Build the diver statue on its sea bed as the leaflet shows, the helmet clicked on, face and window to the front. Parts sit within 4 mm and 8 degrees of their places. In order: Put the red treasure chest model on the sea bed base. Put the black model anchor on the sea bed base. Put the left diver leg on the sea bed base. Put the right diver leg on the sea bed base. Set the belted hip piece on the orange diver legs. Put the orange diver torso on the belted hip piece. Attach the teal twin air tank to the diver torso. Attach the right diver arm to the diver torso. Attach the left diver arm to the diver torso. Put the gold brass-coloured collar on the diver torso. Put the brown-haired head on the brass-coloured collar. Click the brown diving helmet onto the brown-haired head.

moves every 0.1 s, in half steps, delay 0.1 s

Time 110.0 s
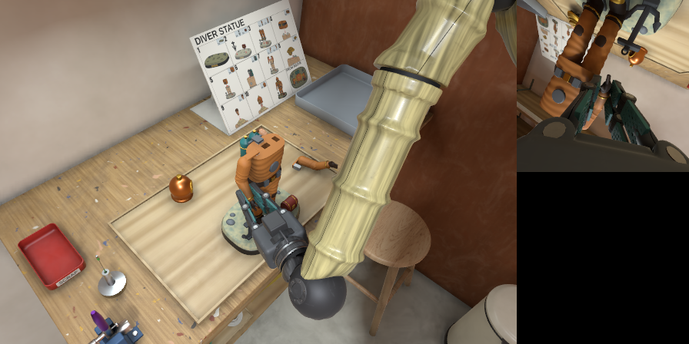C547 R497637359455518588414519452018e566529364

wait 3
R499500498500500500510
R500500497499500498508
hold
hold
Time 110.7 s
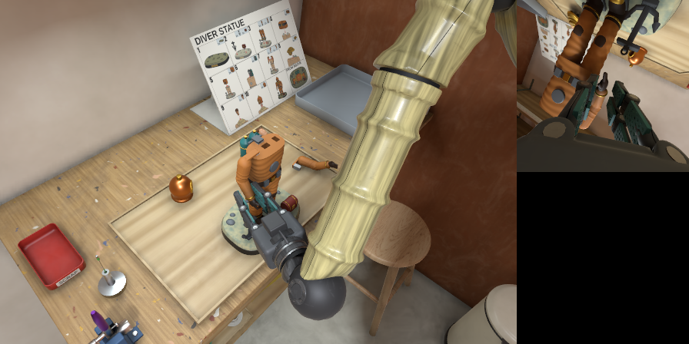C547 R497637359455518588414519452027e566529364

hold
hold
R503498492
R510494481
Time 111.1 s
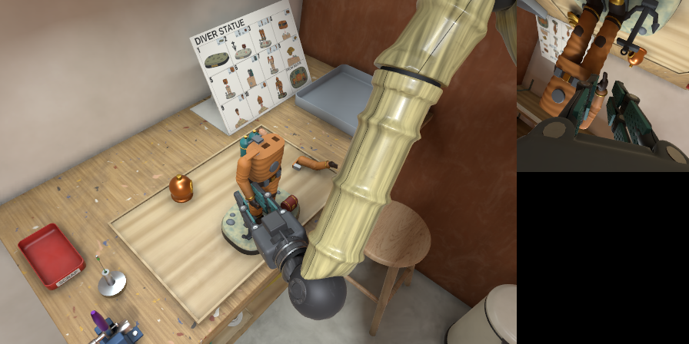C547 R497637358455519588414519452026e566529364

R519492470497500500500
R528490462492500497500e508474482
R543492473478498490500e548460509
R556494494463496482503e600454548
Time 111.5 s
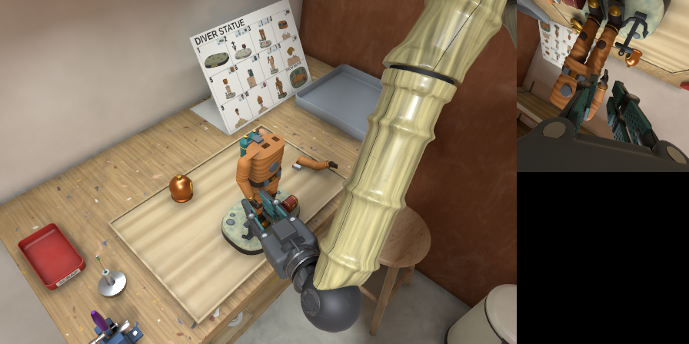C547 R502636352455524586415519451026e566526361

R568496526451494477500e649432553
R572500552444494472505e676412532
R569500564445494474500e680408505
R564500574448494477500e671434508
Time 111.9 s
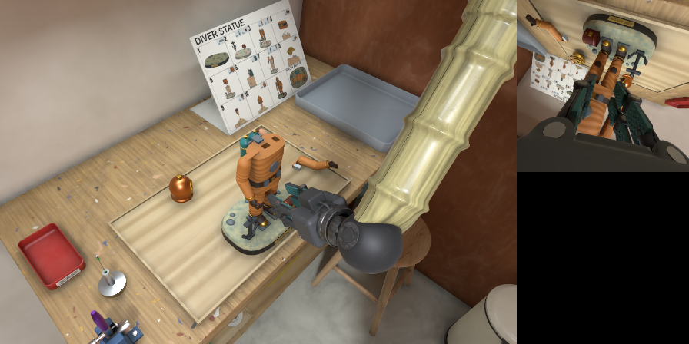C547 R516635359460560570420514442031e594512369

R558502582451496477500e663478535
R555504590452496478500
R552508593455496478503
R546508593459496480500e611548560
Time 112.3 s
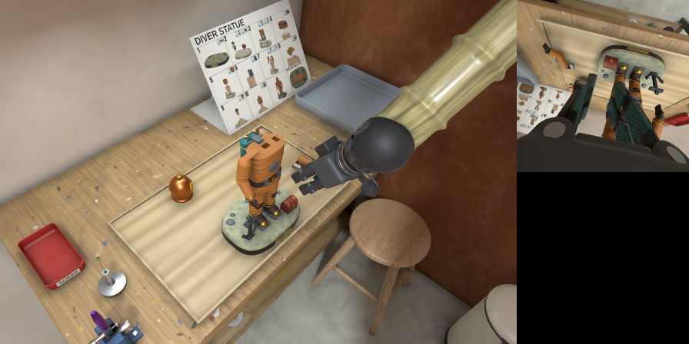C547 R529636377470586542424505435034e628505375

R542510591460494479500e601572574
R543516601456494477500e588596583
R543518614453496477500
R539522612451494474500
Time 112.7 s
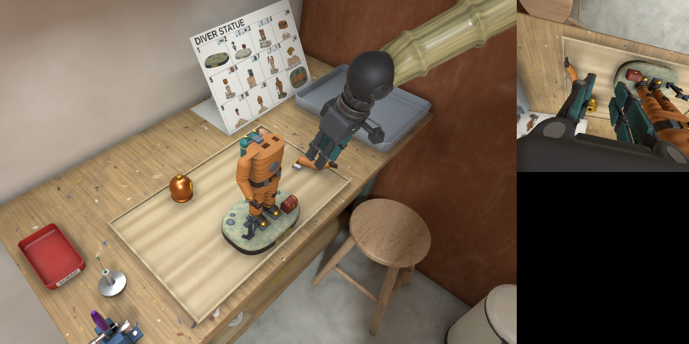C547 R538639398483598511426495433034e651520390

R531524606448494474500
R519528598448494474500
R511534589447492472500
R501538565451492474500e418588542
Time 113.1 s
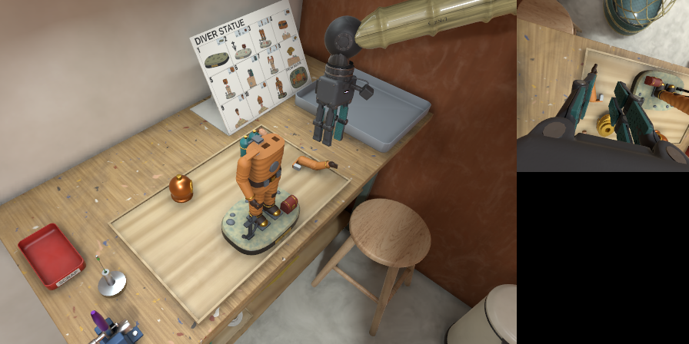C547 R544644421501596472427482434034e653543405

R496542538460494479500e431596539
R498538513476498484500e461580528
R502528496491498492500e488550516
R501514492497498497500e498522507
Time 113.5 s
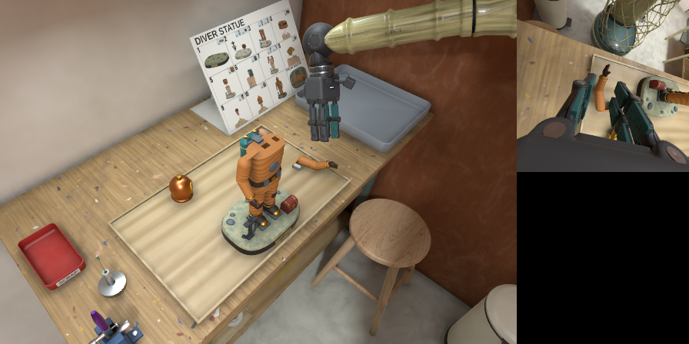C547 R545652429514584448426474438034e641562413

R499504493
hold
hold
hold
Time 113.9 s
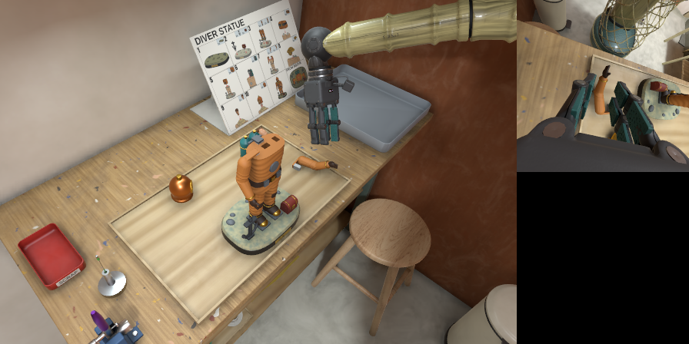C547 R545653428515584448426474437034e640564414

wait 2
R500504494
R502510490502500499500
R504520483
R504530478
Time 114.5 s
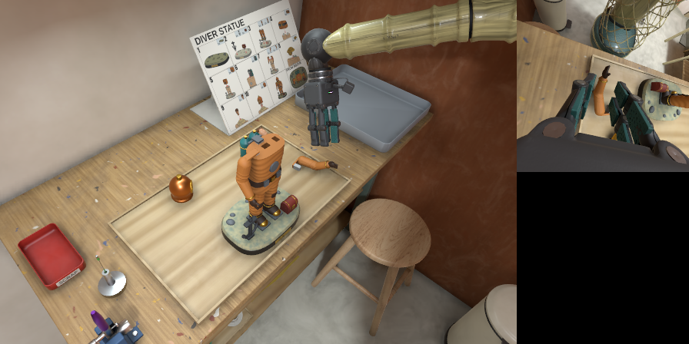C547 R545654427516584448426475437034e641565414

R507536475
R509538477
R507536478
R504530480
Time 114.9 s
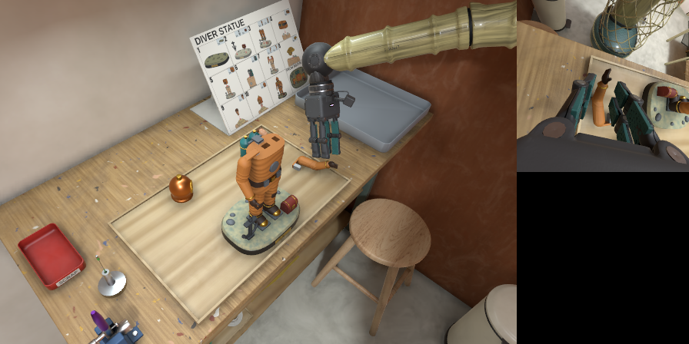C547 R546662422516584449426475437034e642567414

R504522483
R502512490
R502504496
hold
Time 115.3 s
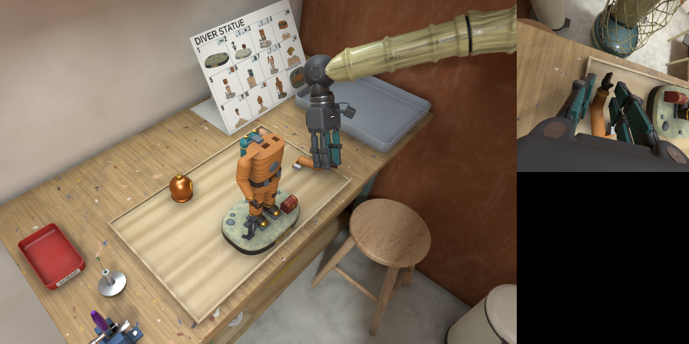C547 R547667419516584449426475437034e643569415

hold
R499500498500500500466
hold
hold
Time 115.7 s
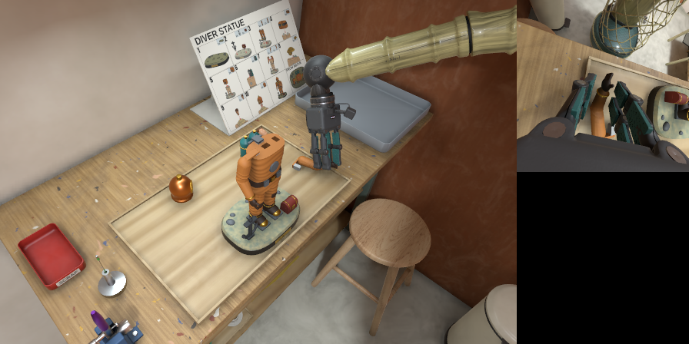C547 R547667419516584449426475437030e643569415

hold
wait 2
R500488500
R499474498503500500500
R496454498510500502500
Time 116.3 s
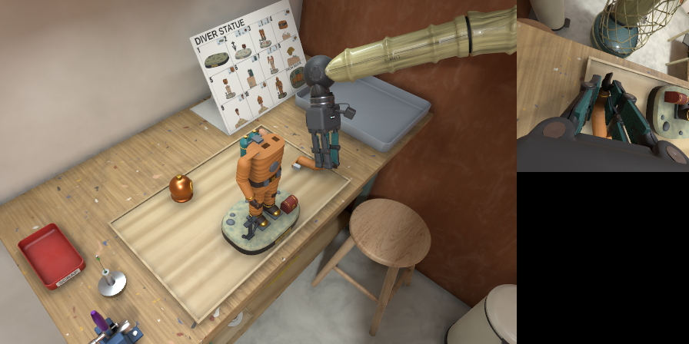C547 R547667419516584449426475437019e643569415

R490440495518500506500e519452486
R485438492536498511500
R478440487550496515500
R473442481557496522500
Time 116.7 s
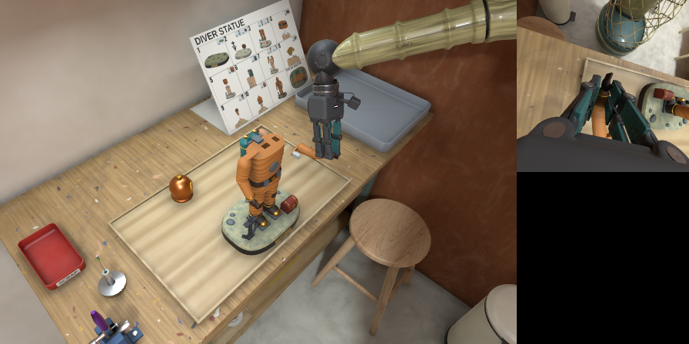C547 R546656418512592462427482434019e647559412

R471444475556496528500
R469446471553496533500
R468444467551496538500
R469446461547494544500
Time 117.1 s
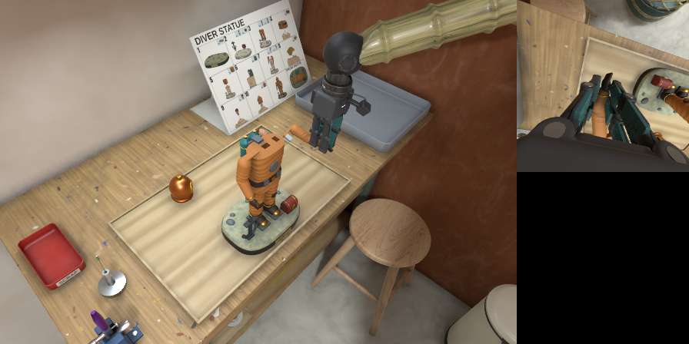C547 R540644414493600503431497427019e656544405

R469446455542492548500
R471450454535492549500
R468454451529490552500
R468458448523486554500e557552514
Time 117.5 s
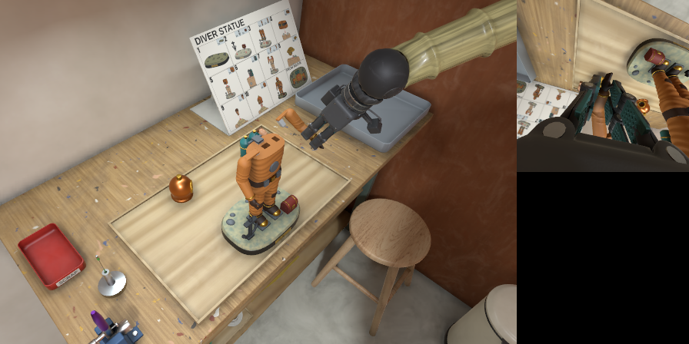C547 R533632405460586532435498424019e666538400

R470462447519482555500e559582525
R474470449513480555500e559606531
R475482447506476553500e554622532
R478500456503478543500
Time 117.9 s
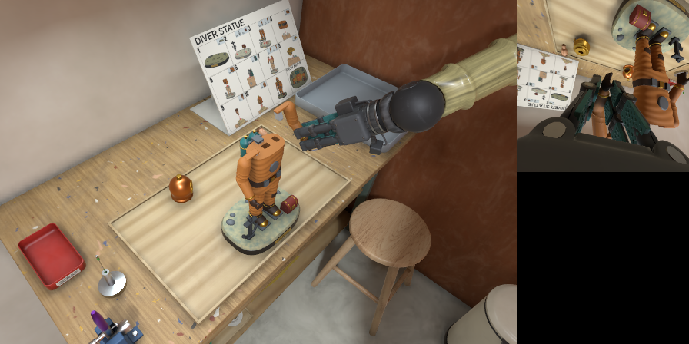C547 R526624393427559536448487416019e678552404

R482520468501482531500
R487528479500488518500
R492524488499494508500
R496516495
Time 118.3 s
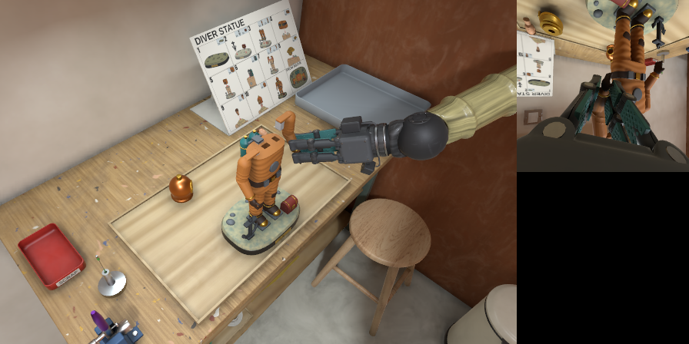C547 R522626385411539525464477410019e682570409

hold
hold
hold
hold
hold
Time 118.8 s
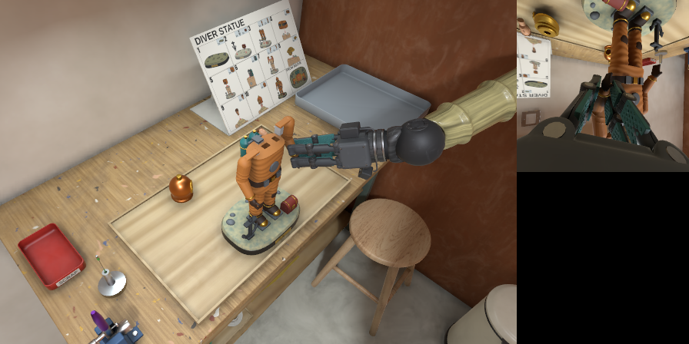C547 R522628385411538525465476409019e682572410

hold
R499500498500502500500
R496502495500506497500
R495504491499506496500
R495506494
R499508498500502500500
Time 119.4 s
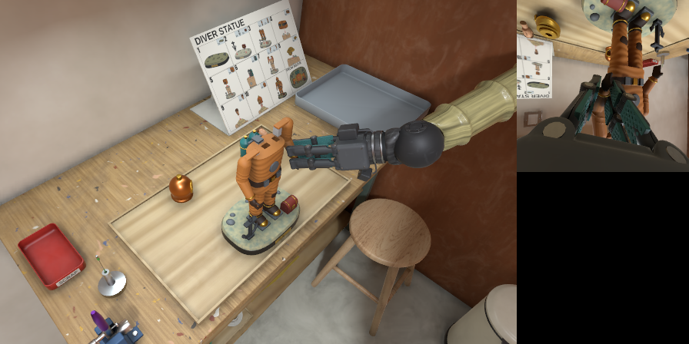C547 R521629384412540527462477410019e679570410

R500510500
R500512500
R499512498
R499510498
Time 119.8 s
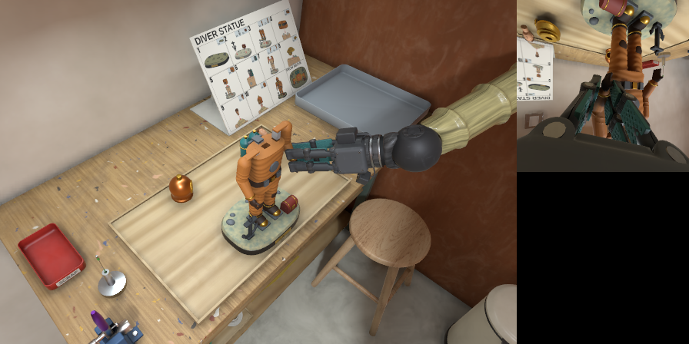C547 R521631384413540528461477411019e678571411

R500510500
R500510500
R500510497
R500510497
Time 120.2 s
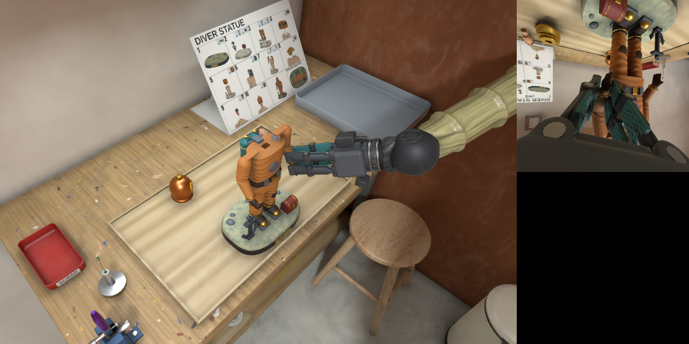C547 R521633384413540528461477411019e677573411

R499512498
R500512500
R500508500
hold
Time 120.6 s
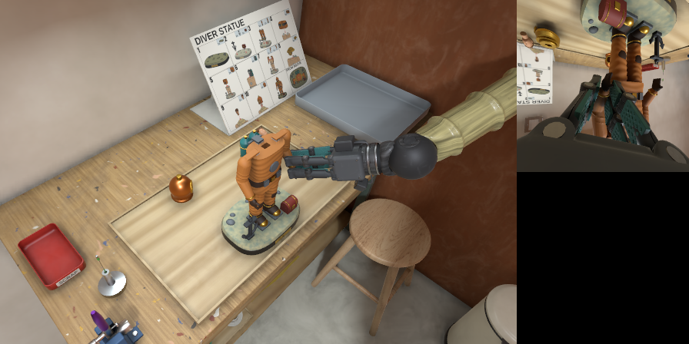C547 R521636384413540528461477411019e677574412

hold
R500500500500500500500
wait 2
R499500498
hold
R500500500
hold
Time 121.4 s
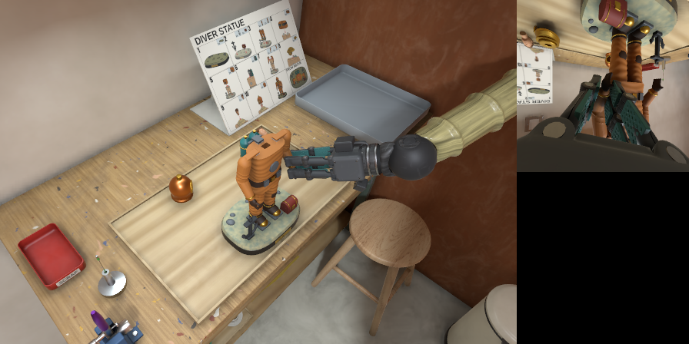C547 R521636384412539528461477411019e677575412

hold
R499500498500500500513
hold
hold
hold
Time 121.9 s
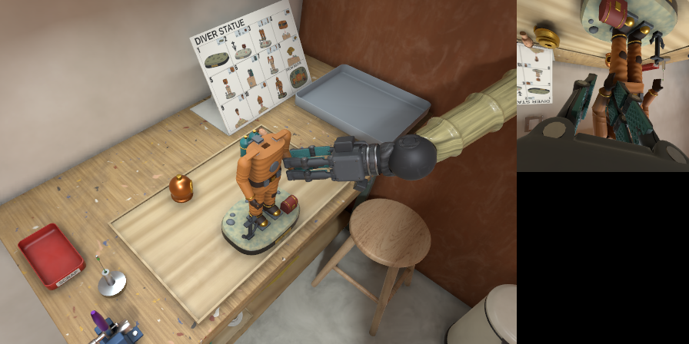C547 R521636384412539528461477411032e677575412

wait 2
R507498496
R519494491499500498500
R533486490
R542478490497502497500
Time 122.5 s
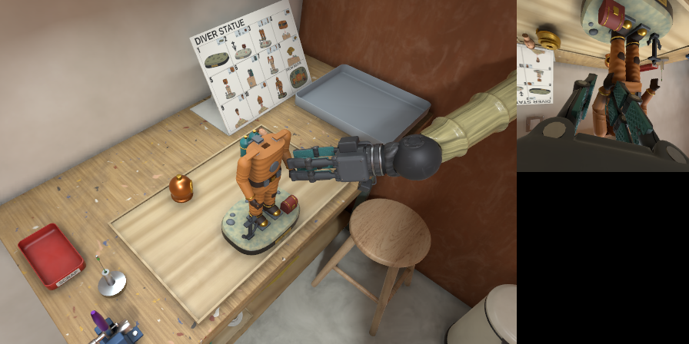C547 R524635383412540527461476411032e679574411

R541480501488506495500
R531482518477510491505
R517488538464516486500
R503494556453524483508e502456487
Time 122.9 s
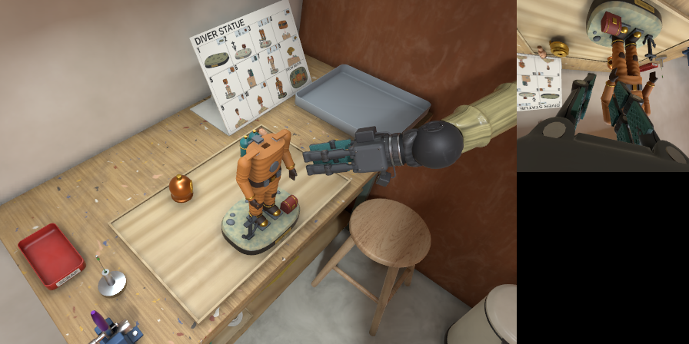C547 R532631385416547527455467417037e689572407

R491500563450530480500e478448493
R483504565452532478505
R476510564455534478500
R470514566455536478505
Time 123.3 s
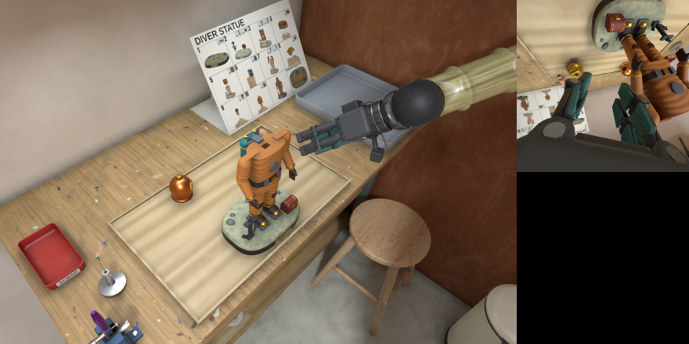C547 R530632397428565523437451440048e686561405

R466518564459538477500
R463522564462540478500e413470510
R459526560463542476500
R458530558465544475500
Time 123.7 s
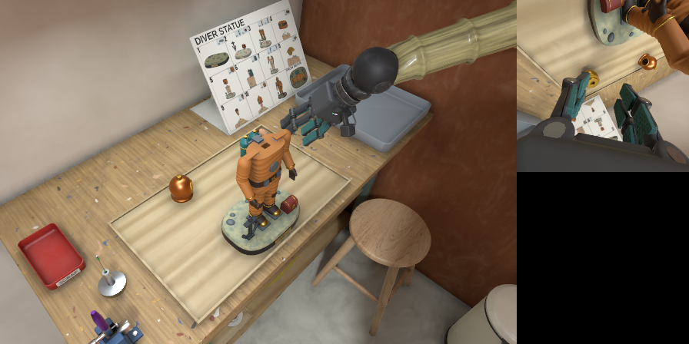C547 R522636413448584517415451483053e669552406

R458532552469546474500
R458534547472548474503
R460534543475548474500
R462536538479548473500
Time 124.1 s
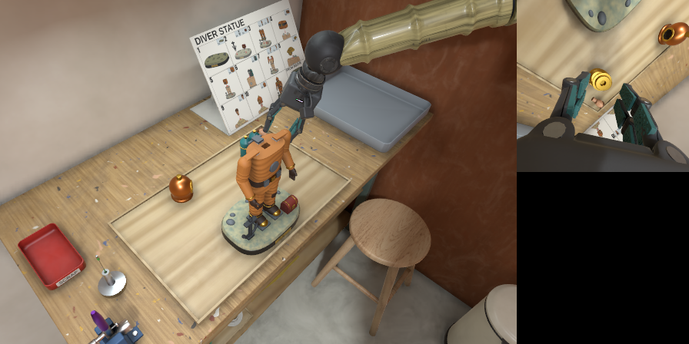C547 R513643424471595509408469524053e646549408

R465538530484550472500
R472540522486550472500
R479542513489542475500
R487544506491532481500
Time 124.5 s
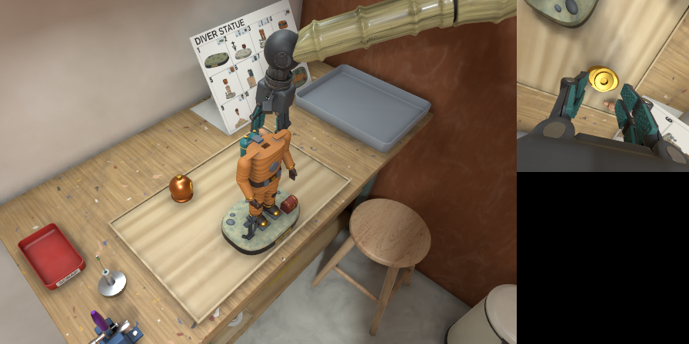C547 R506652430493600502420493559056e623551407

R494538502496518490500
R498526501499506496500
R500510500502502499500
hold
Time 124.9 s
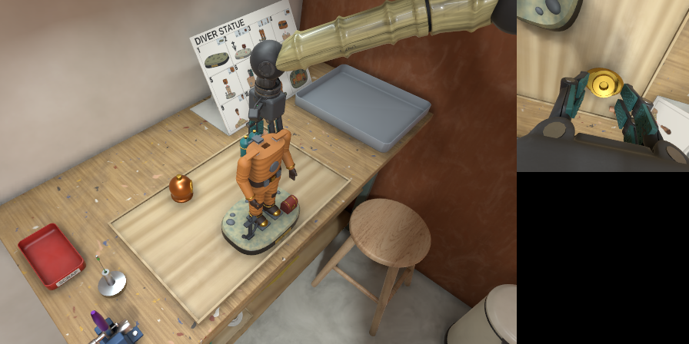C547 R505659431501600499427501568056e613555406

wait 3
R500500500
hold
hold
R499504498
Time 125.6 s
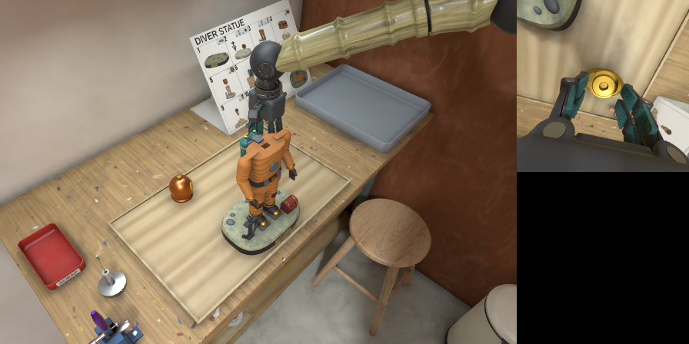C547 R505660431501600500427501568056e612555406

R499512498500498503500
R497522500
R500526500
R500520500
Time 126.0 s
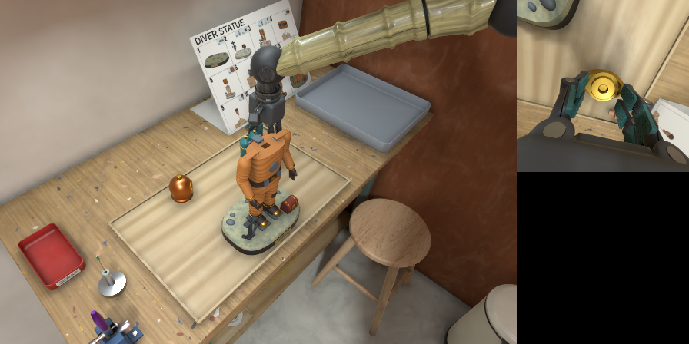C547 R505662431500600500426500568056e612556407

R499512498
hold
hold
R500500500500500500460
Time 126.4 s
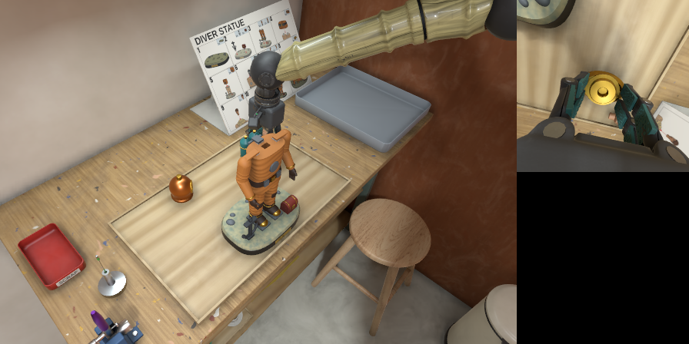C547 R505665431500600500427500568056e612558407

R500500500500500500460
R500500497500500500460
R500500497500500500460
hold
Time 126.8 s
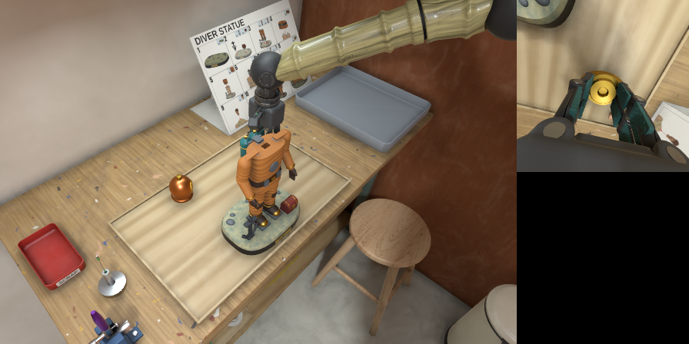C547 R505666431500600500426500568041e612558407

R500500500
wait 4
R500490500
R500476500500502500500
R499452498500506500500
R498430494500512500500
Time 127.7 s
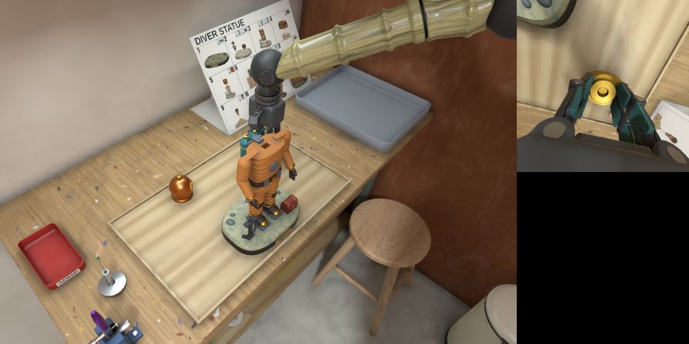C547 R505664431500600500427500568041e612557407

R498408486500526500500e511446480
R499398477500540500500e510434472
R498386464500550500500e514426467
R499382453499554498500e515424463
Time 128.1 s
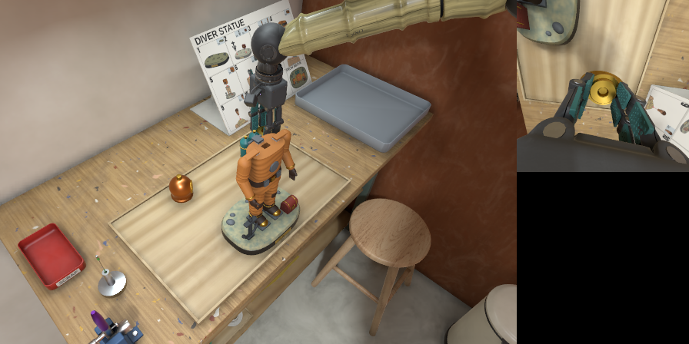C547 R505645429499600500441499581041e615546403

R500382442497554500500e516422457
R499386432497554500500
R500392421499554498500
R499398416499556498500
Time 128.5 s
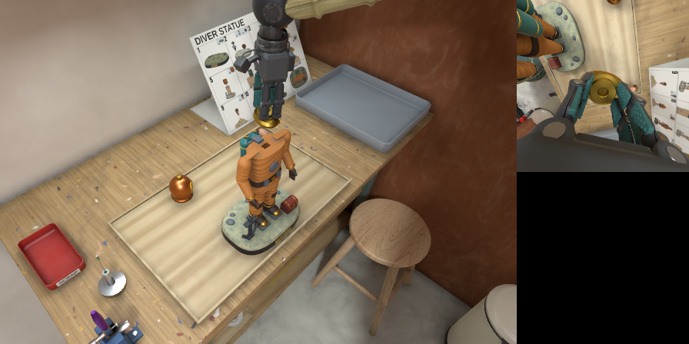C547 R505621417498600499478500598041e619529394

R499410413499556498500
R498424412499554498500
R499442413499554498500e496432435
R497456415500556497500
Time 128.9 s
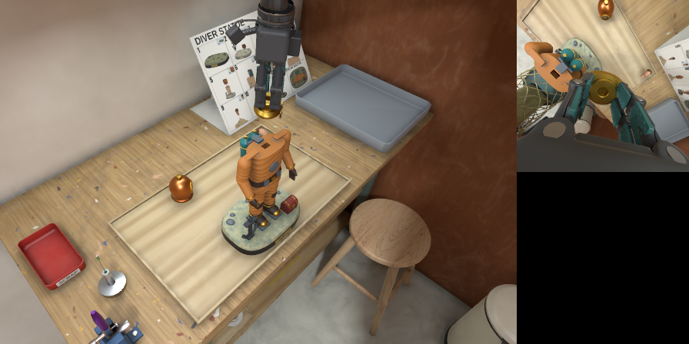C547 R505603401499600500514500599041e621514382

R494476420500556497500
R494498429499552498500
R495518446499544498500e486484475
R497528463500534500500e490504501
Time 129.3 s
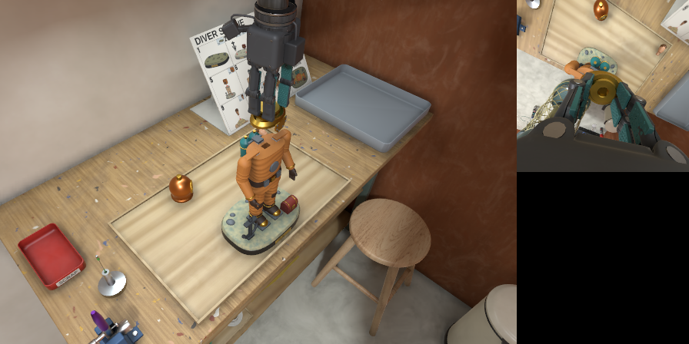C547 R504596381500600500557500582041e618502368

R499528480500518500500e495510510
R499520493500506500500
R499510496
hold
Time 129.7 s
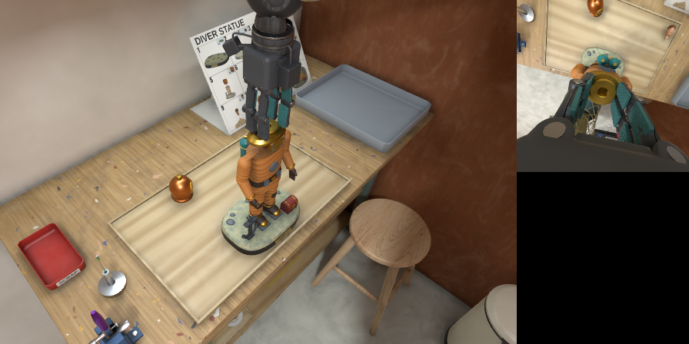C547 R503601376501600500570499572041e616502369

hold
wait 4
R500500500
R501502502498500501500
R501506502
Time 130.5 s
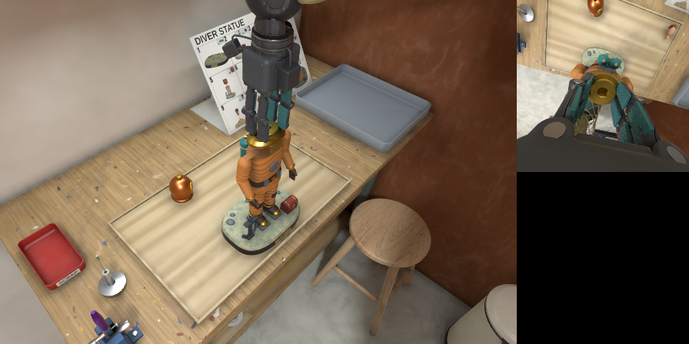C547 R503602376501600500569499572041e616503369

R502508499
R500510500
R499510498
R500510500
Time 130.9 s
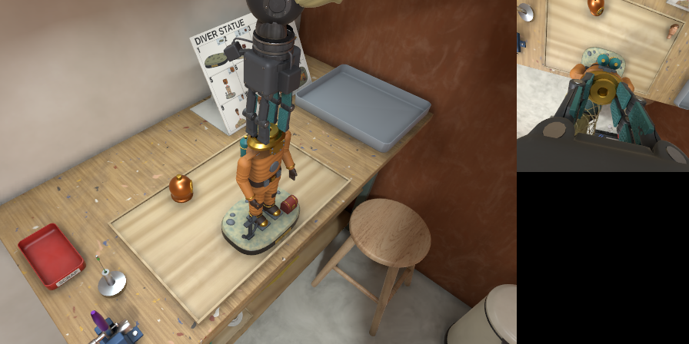C547 R504603376500600500569500572041e616503370

R500510500
R500508500
R499508498
R499510498
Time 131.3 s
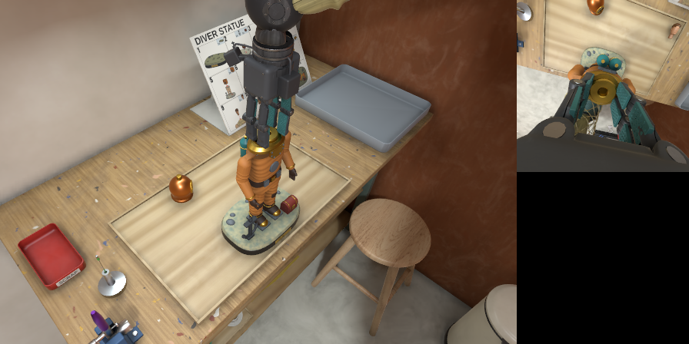C547 R504606376500600500569500572041e615504370

R500510500
R500508500
R500506500499500498500
R500500500500500500500
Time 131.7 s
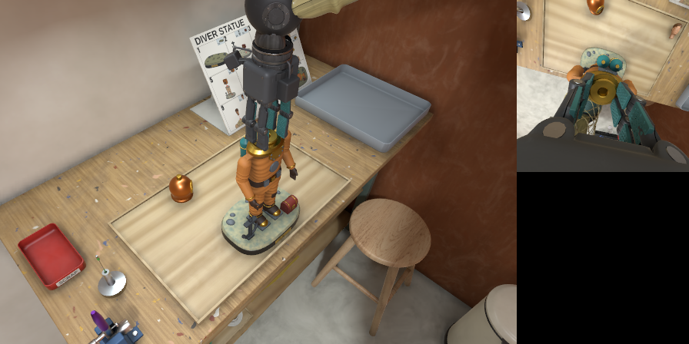C547 R503607376500600500569500572041e615504370

R500500500500500500500
hold
hold
hold
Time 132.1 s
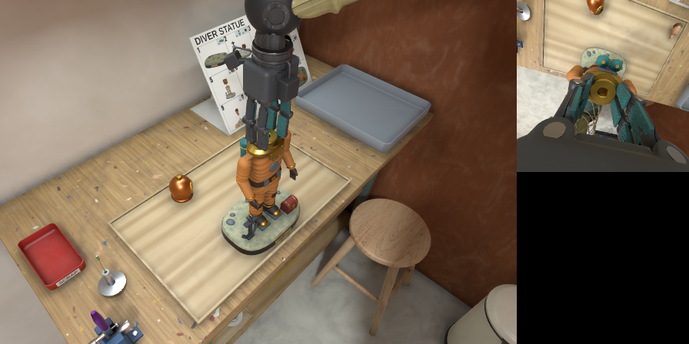C547 R503607376500600500569500572041e615504370

hold
R500500500500500500513
hold
hold
hold
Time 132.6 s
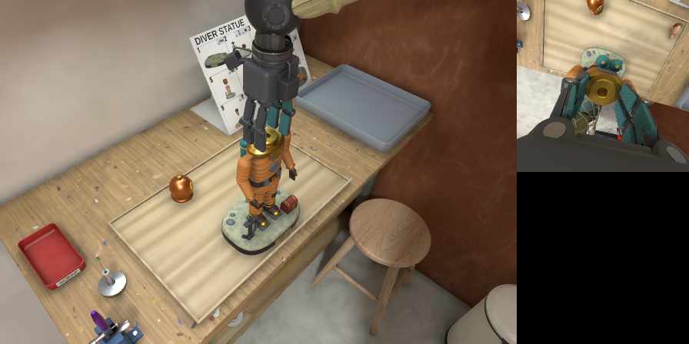C547 R503607376500600500569500572054e615504370

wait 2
R500486500
R500474506502500499496
R497464530503498500500
R495464558504496499490
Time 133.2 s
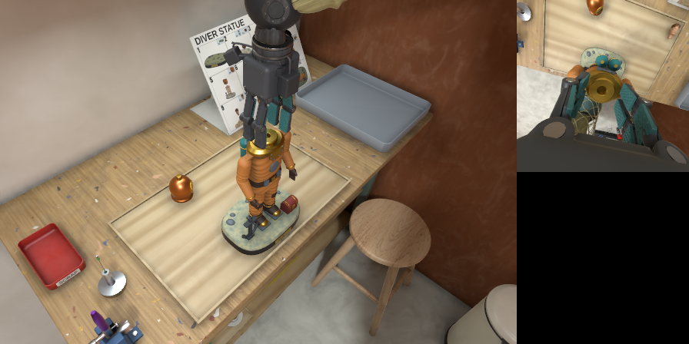C547 R504604377501600500569500572054e615504370

R497490590507496499500
R498522610509498498496
R501550613507498499500
R504566611507498499497
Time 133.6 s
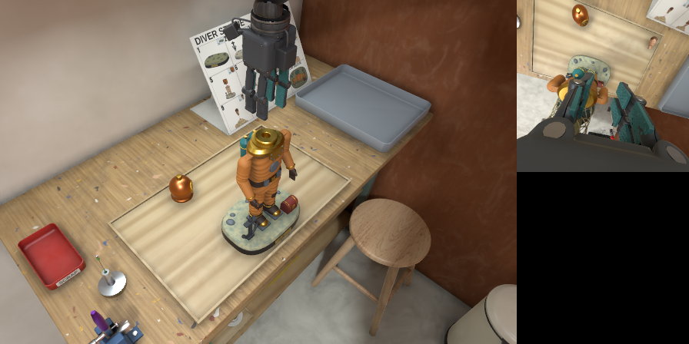C547 R503602395501600504568496574040e615508374

R506576604507498499500e481544536
R504582602507496499500e478546535
R502588599507496499500
R502592597507498499500
